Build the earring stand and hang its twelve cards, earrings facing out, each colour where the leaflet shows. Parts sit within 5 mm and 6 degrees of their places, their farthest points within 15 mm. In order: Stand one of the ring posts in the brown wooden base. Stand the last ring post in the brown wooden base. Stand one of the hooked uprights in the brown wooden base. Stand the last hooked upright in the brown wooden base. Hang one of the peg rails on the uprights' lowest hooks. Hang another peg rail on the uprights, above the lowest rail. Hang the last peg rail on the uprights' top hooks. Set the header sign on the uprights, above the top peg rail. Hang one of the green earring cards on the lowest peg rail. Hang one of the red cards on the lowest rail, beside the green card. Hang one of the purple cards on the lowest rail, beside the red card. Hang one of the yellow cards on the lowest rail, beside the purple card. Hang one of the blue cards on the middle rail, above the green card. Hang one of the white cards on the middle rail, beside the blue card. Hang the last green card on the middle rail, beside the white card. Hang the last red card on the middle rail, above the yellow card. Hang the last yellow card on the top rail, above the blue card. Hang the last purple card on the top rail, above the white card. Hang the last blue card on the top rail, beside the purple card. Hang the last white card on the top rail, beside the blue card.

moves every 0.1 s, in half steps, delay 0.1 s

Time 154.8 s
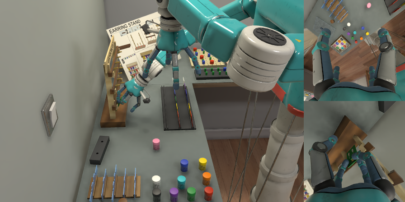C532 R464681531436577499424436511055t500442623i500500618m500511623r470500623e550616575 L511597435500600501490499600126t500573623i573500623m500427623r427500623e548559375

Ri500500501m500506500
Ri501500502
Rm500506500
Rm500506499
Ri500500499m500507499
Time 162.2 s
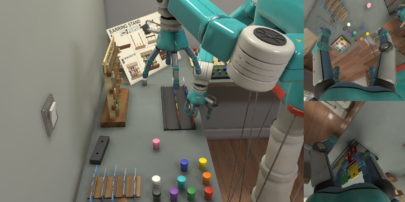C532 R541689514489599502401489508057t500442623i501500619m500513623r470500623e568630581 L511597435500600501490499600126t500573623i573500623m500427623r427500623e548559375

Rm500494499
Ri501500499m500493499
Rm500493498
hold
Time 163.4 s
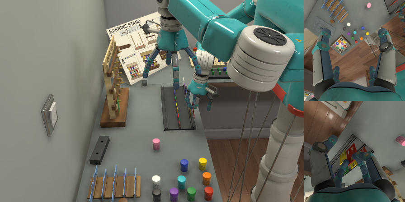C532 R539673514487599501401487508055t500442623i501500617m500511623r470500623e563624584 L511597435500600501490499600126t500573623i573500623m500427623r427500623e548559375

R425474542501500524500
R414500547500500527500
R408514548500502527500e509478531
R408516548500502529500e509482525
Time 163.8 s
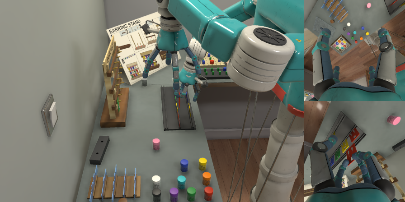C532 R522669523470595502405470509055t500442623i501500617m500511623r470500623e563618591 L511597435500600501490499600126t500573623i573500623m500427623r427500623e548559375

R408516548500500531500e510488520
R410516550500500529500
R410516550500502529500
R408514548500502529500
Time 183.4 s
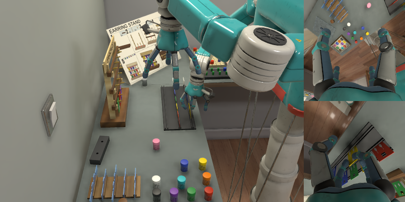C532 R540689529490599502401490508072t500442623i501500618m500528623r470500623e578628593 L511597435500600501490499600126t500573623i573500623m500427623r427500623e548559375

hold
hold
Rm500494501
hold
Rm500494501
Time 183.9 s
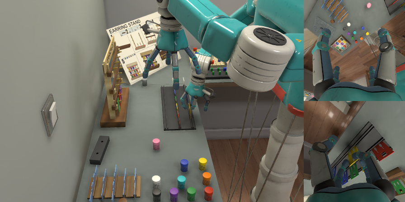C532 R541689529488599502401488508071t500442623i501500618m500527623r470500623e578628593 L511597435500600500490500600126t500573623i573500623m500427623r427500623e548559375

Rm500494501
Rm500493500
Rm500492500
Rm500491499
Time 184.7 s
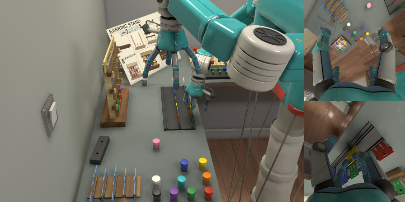C532 R541689529488599502401488508057t500442623i501500618m500513624r470500623e578628593 L511597435500600500490500600126t500573623i573500623m500427623r427500623e548559375

Rm500495497
Ri499500501m500494497
Rm500494497
Rm500494497
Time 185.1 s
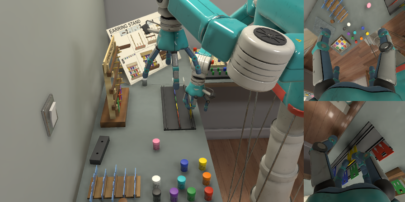C532 R541689529488599502401488508056t500442623i500500619m500512623r470500623e578628593 L511597435500600500490500600126t500573623i573500623m500427623r427500623e548559375

hold
Ri501500500m500493497
hold
hold
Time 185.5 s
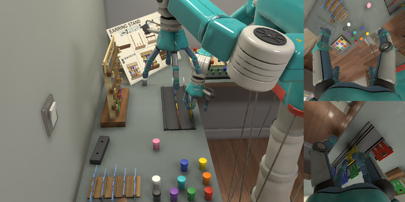C532 R541689529488599502401488508056t500442623i500500619m500512623r470500623e578628593 L511597435500600500490500600126t500573623i573500623m500427623r427500623e548559375

R502480500
R502458500
R500432502
R497416505
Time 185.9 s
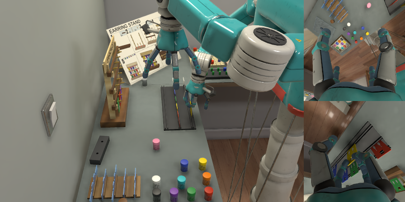C532 R541685529488599501401488508055t500442623i500500619m500511623r470500623e578627593 L511597435500600500490500600126t500573623i573500623m500427623r427500623e548559375

R479418519501500506500
R458434533501500514500
R439466548500502520500
R426496557499502523500
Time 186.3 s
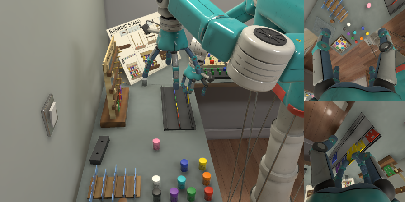C532 R534668534482598502402481508055t500442623i500500619m500511623r470500623e575619599 L511597435500600501490499600126t500573623i573500623m500427623r427500623e548559375

R421510560499502525500
R421514560501502524500
R421514560501502526500
R421512560500500527500e512486516
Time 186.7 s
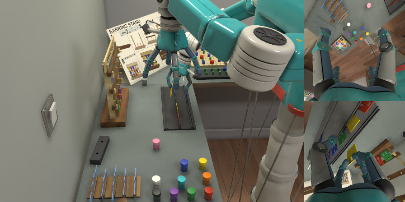C532 R519670545467594502406467510055t500442623i500500619m500511623r470500623e578616603 L511597435500600501490499600126t500573623i573500623m500427623r427500623e548559375

R421512562499500525500e509488512
R421514560499502525500e505496505
R423514559500502527500
R422514557501500524500
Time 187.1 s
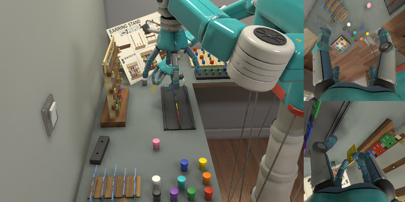C532 R501673558450587502414450510055t500442623i500500619m500511623r470500623e579614606 L511597435500600501490499600126t500573623i573500623m500427623r427500623e548559375

R421512550500500520500
R420510539500502518500
R426512528501502512500
R430510517500500508500
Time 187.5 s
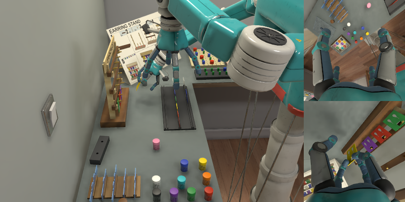C532 R484677569437578503423438511055t500442623i500500619m500511623r470500623e577616603 L511597435500600500490499600126t500573623i573500623m500427623r427500623e548559375

R442508508
R458506503
R477502499
R494498499
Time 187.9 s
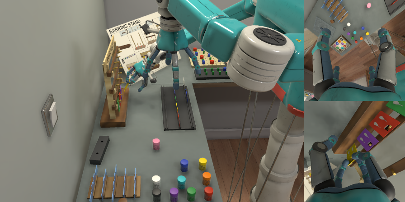C532 R471680572435576502425435511055t500442623i500500619m500511623r470500623e569617597 L511597435500600500490499600126t500573623i573500623m500427623r427500623e548559375

hold
hold
hold
R497496503502502500500
R491494504503502497500
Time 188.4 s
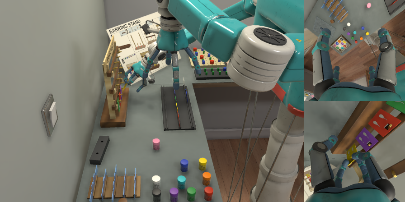C532 R470680572435576502425435511055t500442623i500500619m500511623r470500623e568617596 L511597435500600500490500600126t500573623i573500623m500427623r427500623e548559375

R486496503503502497500
R486500501
R488500501
R490498500
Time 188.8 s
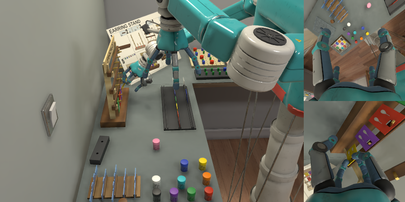C532 R467680572436577505424436510055t500442623i500500619m500511623r470500623e566617594 L511597435500600501490499600126t500573623i573500623m500427623r427500623e548559375

hold
R500498500
hold
hold
Ri501500500m500506500
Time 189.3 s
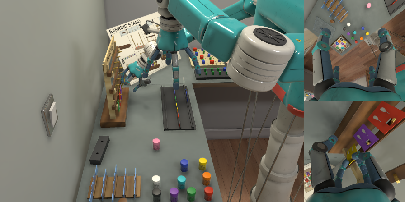C532 R465680572436577505424436510055t500442623i500500619m500511623r470500623e564617593 L511597435500600500490500600126t500573623i573500623m500427623r427500623e548559375

hold
Rm500506500
Rm500506499
Rm500506499
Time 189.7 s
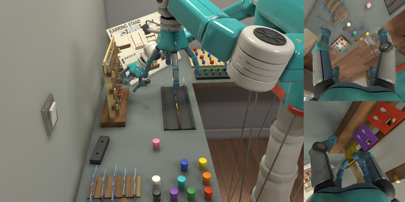C532 R465680572436577505424436510060t500442623i501500619m500516623r470500623e564617593 L511597435500600500490500600126t500573623i573500623m500427623r427500623e548559375

Rm500507500
Rm500509501
hold
hold
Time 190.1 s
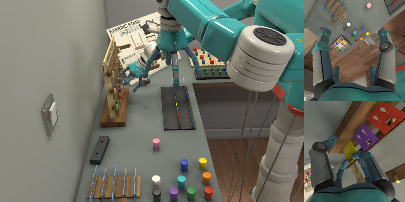C532 R465680572436577505424436510067t500442623i501500619m500523623r470500623e564617593 L511597435500600500490500600126t500573623i573500623m500427623r427500623e548559375

R500498500501502506500
R498500500504502511500
R498500498505502513500
R495498497503504514500e505512495
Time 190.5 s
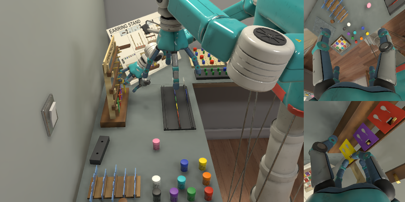C532 R465681573433574507426433510072t500442623i501500619m500528623r470500623e565618592 L511597435500600500490500600126t500573623i573500623m500427623r427500623e548559375

R495498497503504514500
R496500499505504513500
R498500498505504513500
R500500498502504512500
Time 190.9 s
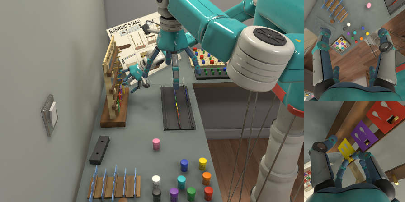C532 R464681572427567511434426510072t500442623i501500619m500528623r470500623e567622591 L511597435500600501490500600126t500573623i573500623m500427623r427500623e548559375

R500496500502502508500
hold
hold
R502498500
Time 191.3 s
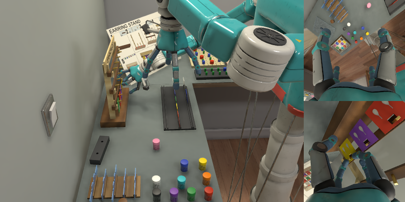C532 R463681572423563513438422509072t500442623i501500619m500528623r470500623e568624589 L511597435500600501490499600126t500573623i573500623m500427623r427500623e548559375

hold
hold
R522494499
R545488499
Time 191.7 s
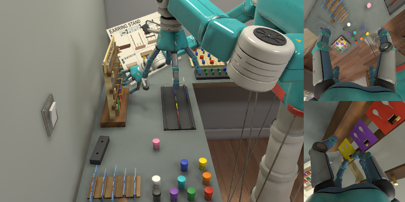C532 R463681572423563513438422509072t500442623i501500619m500528623r470500623e569625590 L511597435500600501490499600126t500573623i573500623m500427623r427500623e548559375

R571478497498500498500
R591472497499500496500
R605474492499498486500e559476555
R608478487497496478500e546464554
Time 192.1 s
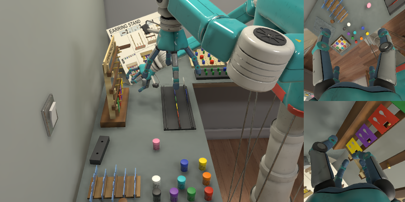C532 R480677571425565513436424510072t500442623i501500619m500528623r470500623e582623600 L511597435500600500490500600126t500573623i573500623m500427623r427500623e548559375

R609482483496496470500e537460547
R608486481495498466500e531460538
R606486480495496466500e523460532
R608486479496496464500
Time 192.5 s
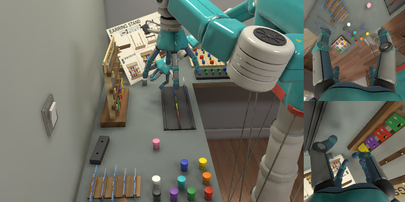C532 R500674568438578509423437510072t500442623i501500619m500528623r470500623e588616608 L511597435500600500490500600126t500573623i573500623m500427623r427500623e548559375

R608486481496496464500
R606484481496496464500
R606490481495496466500
R601498483495498468500
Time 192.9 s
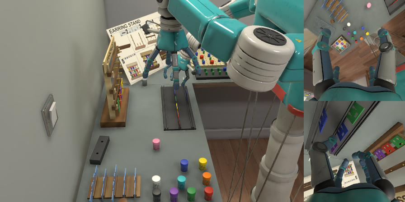C532 R526671563462592505408462509072t500442623i501500619m500528623r470500623e593607615 L511597435500600500490500600126t500573623i573500623m500427623r427500623e548559375

R581524485496498472500
R557546488498498480500
R531554493500498490500
R512546498499500496500
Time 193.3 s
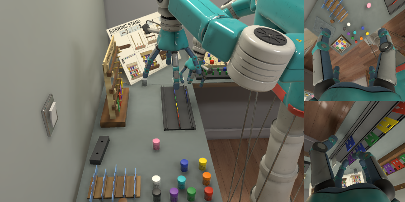C532 R541676560478597502403478509072t500442623i501500619m500528623r470500623e596608615 L511597435500600500490499600126t500573623i573500623m500427623r427500623e548559375

R504526499
hold
hold
hold
